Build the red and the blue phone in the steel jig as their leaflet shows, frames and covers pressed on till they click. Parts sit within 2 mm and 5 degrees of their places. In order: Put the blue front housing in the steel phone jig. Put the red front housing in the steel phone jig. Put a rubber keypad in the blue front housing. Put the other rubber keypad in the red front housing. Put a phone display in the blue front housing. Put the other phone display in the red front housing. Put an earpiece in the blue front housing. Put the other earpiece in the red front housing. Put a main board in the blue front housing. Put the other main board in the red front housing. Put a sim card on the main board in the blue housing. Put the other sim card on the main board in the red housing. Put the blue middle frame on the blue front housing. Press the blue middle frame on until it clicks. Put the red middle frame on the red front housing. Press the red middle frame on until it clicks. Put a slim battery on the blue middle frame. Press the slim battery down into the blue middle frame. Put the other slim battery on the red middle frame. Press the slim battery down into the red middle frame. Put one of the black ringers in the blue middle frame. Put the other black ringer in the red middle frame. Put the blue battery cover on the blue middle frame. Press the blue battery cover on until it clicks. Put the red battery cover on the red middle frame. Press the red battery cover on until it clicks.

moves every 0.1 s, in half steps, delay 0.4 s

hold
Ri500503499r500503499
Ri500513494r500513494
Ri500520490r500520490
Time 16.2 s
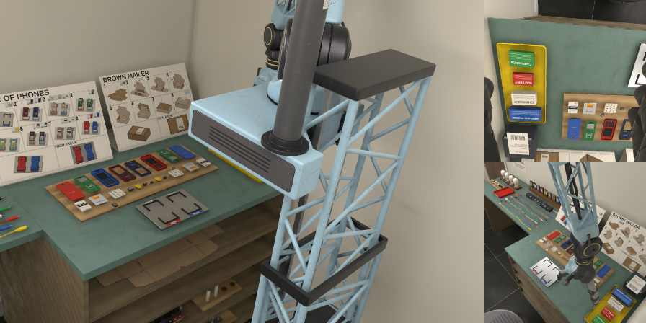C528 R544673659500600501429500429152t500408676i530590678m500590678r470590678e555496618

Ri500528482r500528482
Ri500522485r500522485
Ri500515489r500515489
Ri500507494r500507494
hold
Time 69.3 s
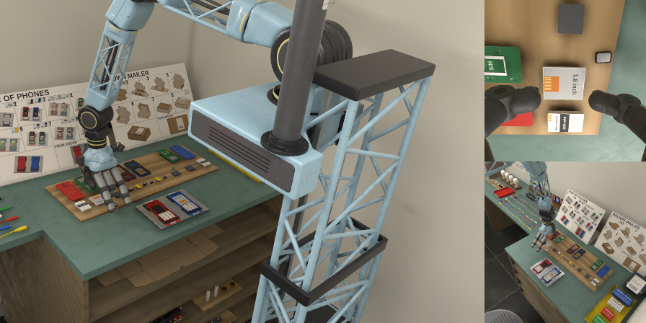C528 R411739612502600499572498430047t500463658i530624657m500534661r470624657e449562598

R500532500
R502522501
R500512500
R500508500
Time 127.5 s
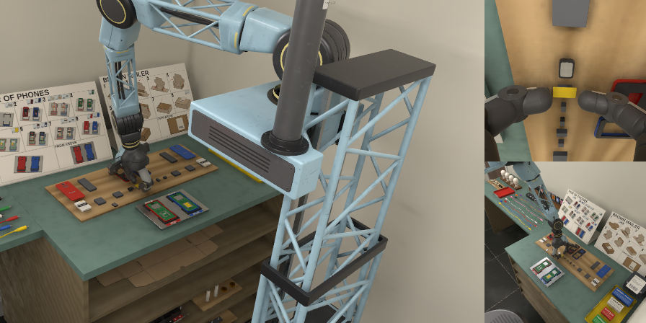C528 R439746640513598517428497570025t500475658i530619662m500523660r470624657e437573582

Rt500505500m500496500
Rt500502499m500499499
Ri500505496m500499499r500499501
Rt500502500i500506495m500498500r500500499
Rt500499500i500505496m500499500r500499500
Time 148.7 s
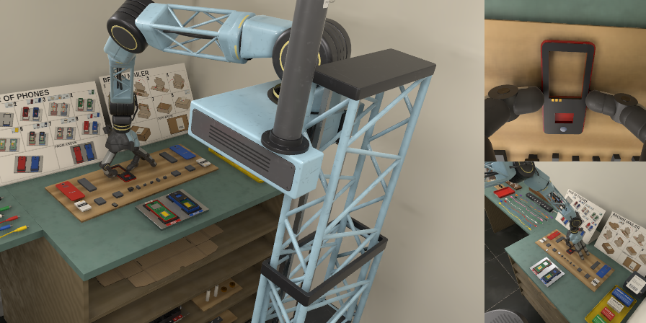C528 R421747660502600502569497572041t500467658i530621660m500531660r470620661e442589588

R508466488500474500500e493456496
R517464475500450500500e497438505
R532468460498430499500
R540472453498418499500
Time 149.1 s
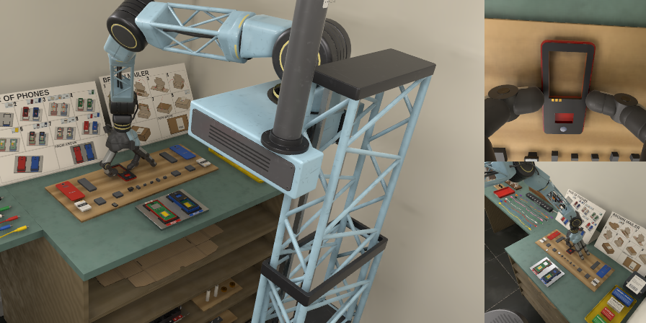C528 R421744660501600502569497573041t500467658i530621660m500531660r470618662e442586588

R543478446498412499500e554410570
R542482443498408499500e563418575
R546484440498402499500e560432564
R550488433498398499500e550448548
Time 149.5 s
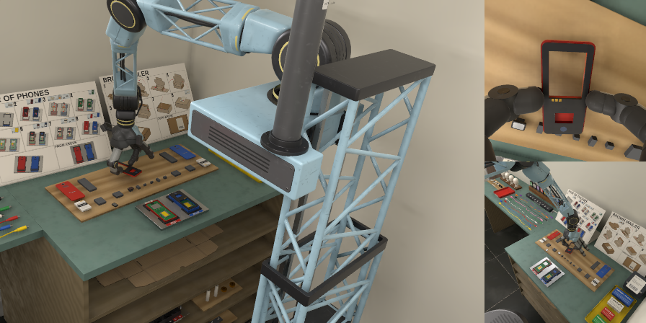C528 R427738653500600503529497596041t500467658i530621660m500531660r470618662e443571591

R552494432498398499500e549462545
R554496433498396499500e546470541
R556500434498396499500e539478533
R554502433498396499500e528484523
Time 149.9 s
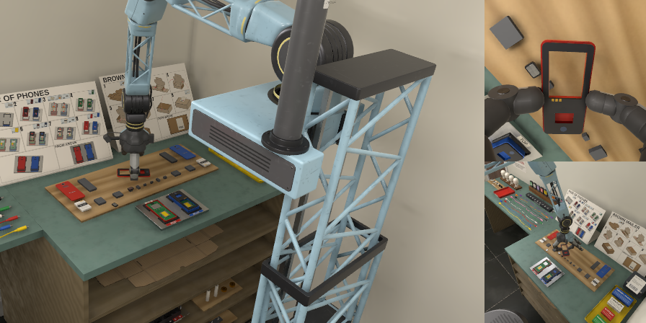C528 R436735641499600503462497592041t500467658i530621660m500531660r470618662e455557604

R553504431498396499500
R554506433498396499500
R554512433498396499500
R553518435498396499500e487514491
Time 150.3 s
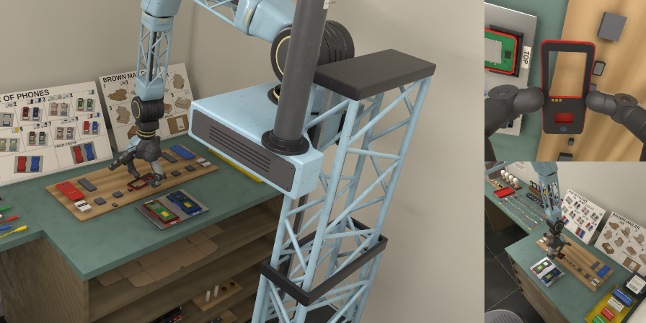C528 R447735627498600502409497540041t500467658i530621660m500531660r470618662e463551611

R546520440498404499500e479520485
R536522455498424499500e474524480
R523520472500448500500e476520481
R511512488500476500500e490514493
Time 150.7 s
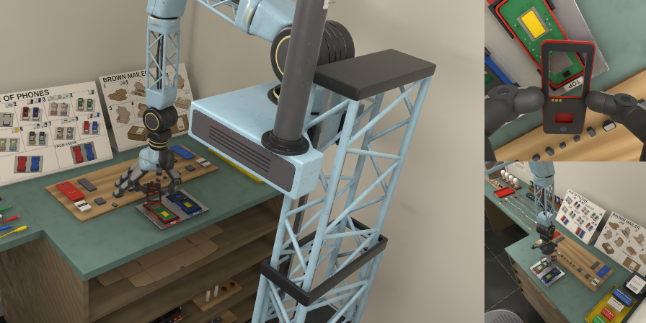C528 R458737613497600500406497466041t500467658i530621660m500531660r470618662e462552610

Re498504499
hold
hold
R500510500500500500500
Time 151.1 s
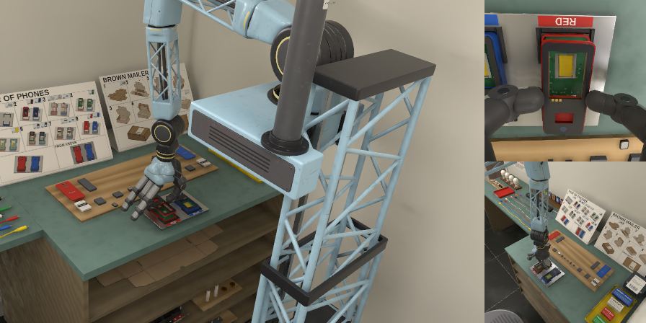C528 R464741606497600499428497431041t500467658i530621660m500531660r470618662e458556607

R500518500
R500518500
R499510502501500503500
R500506500
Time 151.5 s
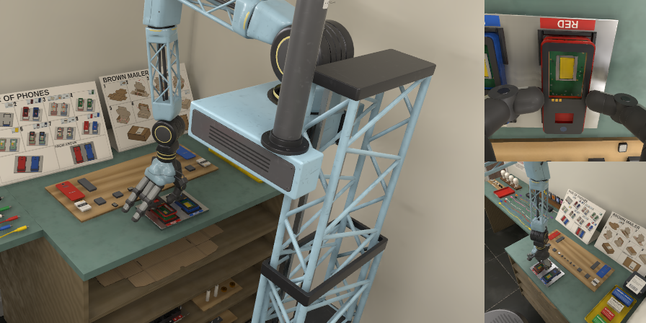C528 R464741606497600499427497431041t500467658i530621660m500531660r470618662e458557607

hold
hold
hold
Rt500501500m500499500
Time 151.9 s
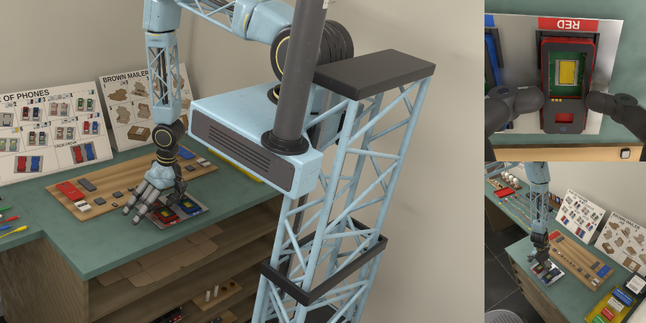C528 R464744606496600499427497431041t500467658i530621660m500531660r470618662e458560608

Rt500501500m500500501
Rt500499500m500501500
hold
Rt500498500m500502500
Rt500497500i500501499m500502500r500502499
Rt500498500i500502498r500504497
Ri500503497r500505496
hold
Ri500505496r500502498
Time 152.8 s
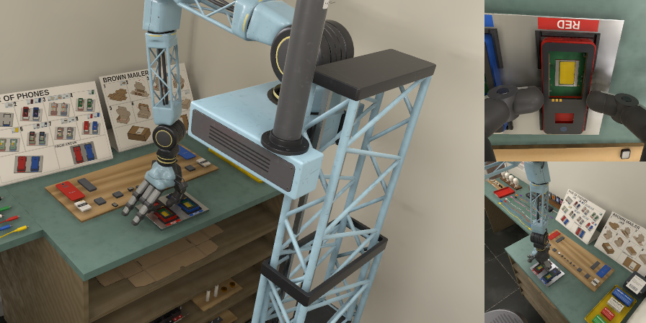C528 R464744606496600499427497431045t500465658i530621660m500533661r470620661e458560608

hold
Rr500501499
Ri500501499r500503497
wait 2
R501492498t500502500m500496499r500503498
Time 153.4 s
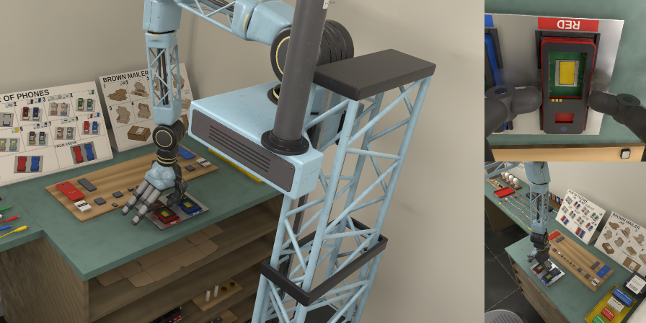C528 R464744606496600499427497431046t500464658i530624658m500534661r470622659e458560608

R500484500t500505500m500492499
R494486504502500496500t500509500m500489500
R490494506502500492500t500507500m500494500
R489500504m500495500
R496502503t500503500m500496500
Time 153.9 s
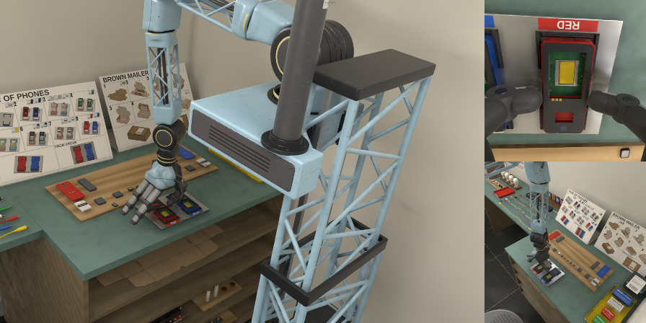C528 R464743606496600499427497431042t500466658i530625657m500531660r470623658e458558607

R502504501
Rt500503500m500498500
R500502500t500504500
Rt500503498i500498502m500493497r500498502
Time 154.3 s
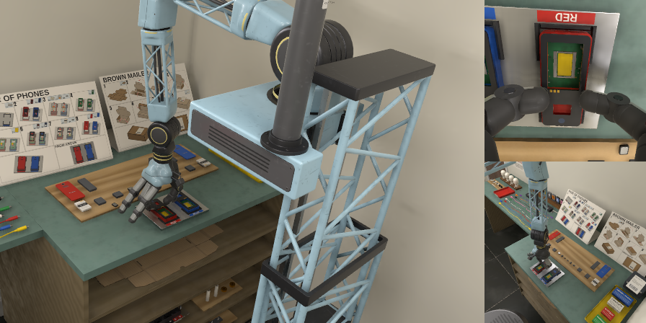C528 R462742607500600500427500431027t500472658i530625657m500523660r470625657e456558605

Rt500501500i500500499m500499500r500501500
R500500500t500501499i500499500m500498499r500500501
R500502500t500501500i500501499m500503501r500500499
R500508500t500501500i500505496
